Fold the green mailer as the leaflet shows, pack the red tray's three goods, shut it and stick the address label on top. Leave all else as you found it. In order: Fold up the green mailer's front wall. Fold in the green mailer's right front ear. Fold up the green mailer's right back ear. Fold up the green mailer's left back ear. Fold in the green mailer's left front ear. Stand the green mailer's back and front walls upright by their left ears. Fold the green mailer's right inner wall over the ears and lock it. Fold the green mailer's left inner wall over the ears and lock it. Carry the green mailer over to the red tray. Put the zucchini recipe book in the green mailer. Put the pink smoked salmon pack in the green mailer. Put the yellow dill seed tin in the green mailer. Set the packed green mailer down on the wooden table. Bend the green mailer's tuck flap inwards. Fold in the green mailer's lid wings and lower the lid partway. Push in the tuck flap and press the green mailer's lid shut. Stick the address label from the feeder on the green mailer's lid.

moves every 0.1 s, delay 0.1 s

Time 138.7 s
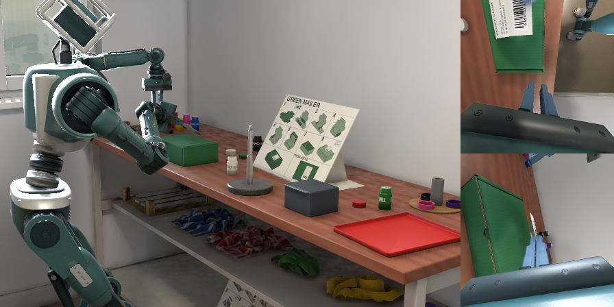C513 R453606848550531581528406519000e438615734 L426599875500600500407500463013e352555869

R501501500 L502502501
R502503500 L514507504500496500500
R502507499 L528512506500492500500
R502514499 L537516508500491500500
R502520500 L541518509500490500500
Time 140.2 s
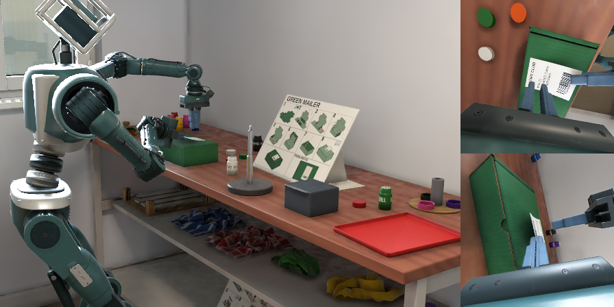C513 R454619848550532581528406520000e436620731 L463614863500600500418500443013e389553862

hold
hold
hold
L500499501
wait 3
R496500499500501500500 L501517498
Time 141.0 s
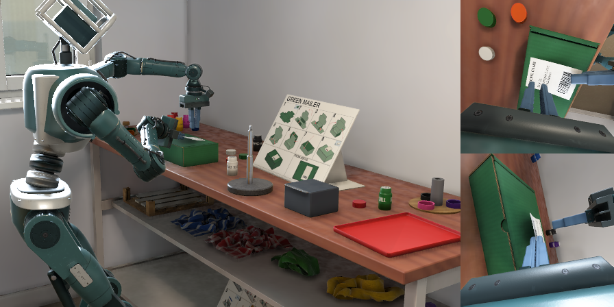C513 R454619848550532581528406520000e436620731 L463613864500600500418500443013e389553862

R492499498 L501533495500499500500e503509500
R493500499 L500532496
R498500500500500500513 L500520499
R500498500 L500511500
R499495500
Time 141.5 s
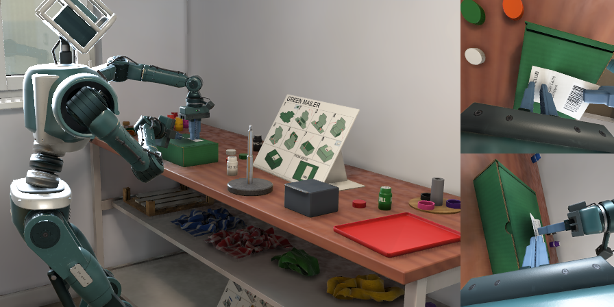C513 R452619847551532580528406519002e435620731 L464625862500600500418500442012e390557862

R497496498
R497497494
R492495486
R488492480500501500527 L499503500
R495493483500503500500 L497495499
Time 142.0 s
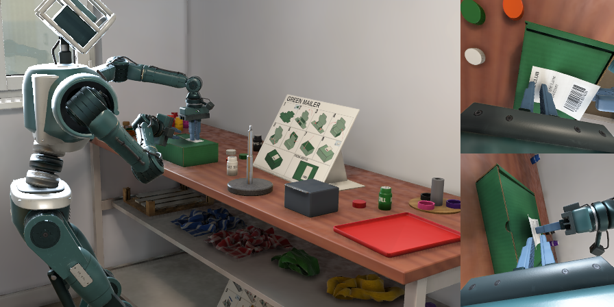C513 R449616844550531580528406519013e435621729 L464625862500600501418501442012e390557862

R506496488500506499500 L493488496
R513495488501509497500 L485490490
R516492484502512496500 L477498485
R521491481502515495500 L483508489
R523491479502517495500 L495513496
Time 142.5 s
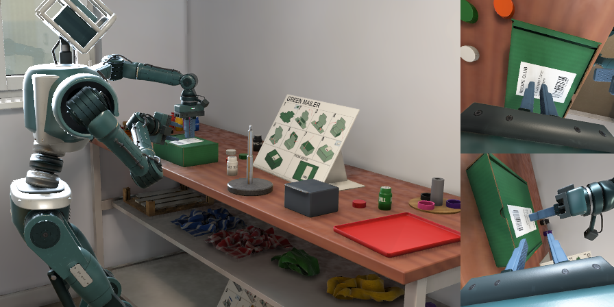C513 R452613835562528573527405514040e434624726 L458622858500600501418500442013e384556865

R522492479502516496500 L500511500
R518492481501514496500 L500503500
R514494486501511497500 L497494499
R510496491501507498500 L494487496e494492501
R505498495501504498500 L485489489e488491503
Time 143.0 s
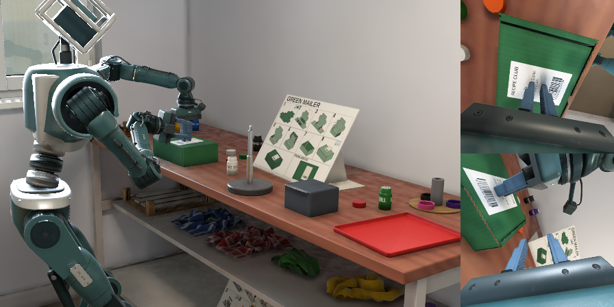C513 R462608826580521556522403505040e433625727 L456625857500600501418501442013e382557865

L477498484
L483509490
L494514497
L500511499
L500502499
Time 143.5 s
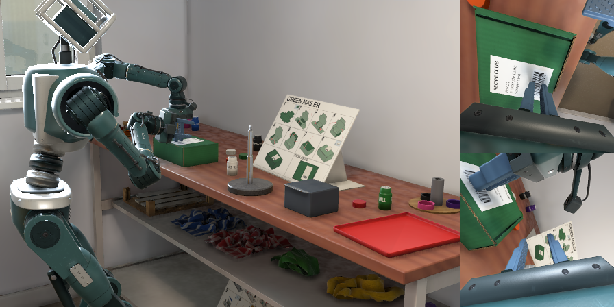C513 R464608824583519552520402503040e433625727 L448625852500600501418500442013e377556867

L498493498
L496484498499500500538
L491475502
L486472507
L477471514
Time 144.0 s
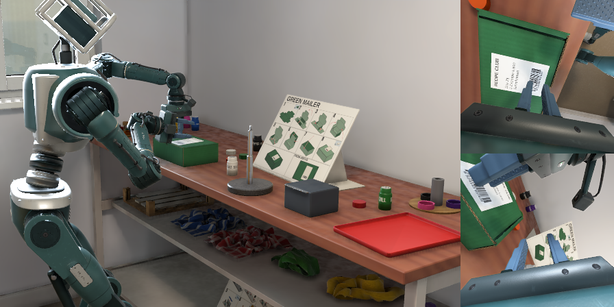C513 R464608824583519552520402503040e433625727 L446620851500600500418500442024e374554867

L469472520
L464476524
L464479524e463502502
L468483521
L474486517
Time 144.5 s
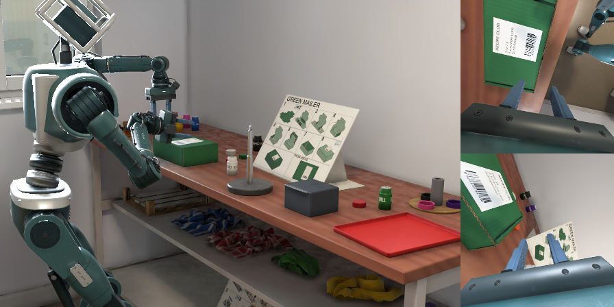C513 R464608824583519552520402503040e433625727 L429605862501600500418500442051e355554870

L484492511
hold
hold
hold
hold
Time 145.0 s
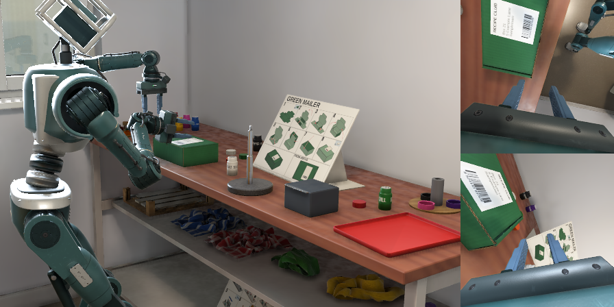C513 R464608824583519552520402503040e433625727 L422601867500600500418500442051e348556869

hold
hold
hold
hold
hold
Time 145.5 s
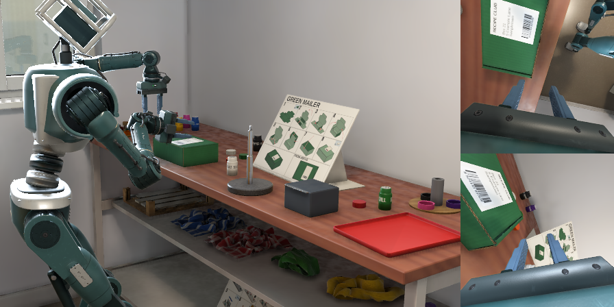C513 R464608824583519552520402503040e433625727 L422601866500600500418500442051e348556869

hold
hold
hold
hold
hold
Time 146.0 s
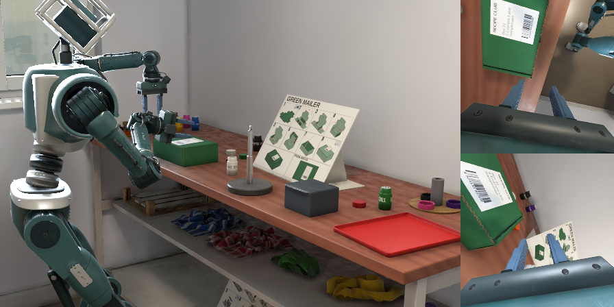C513 R464608824583519552520402503040e433625727 L422602866500600500418500442051e348556869

done
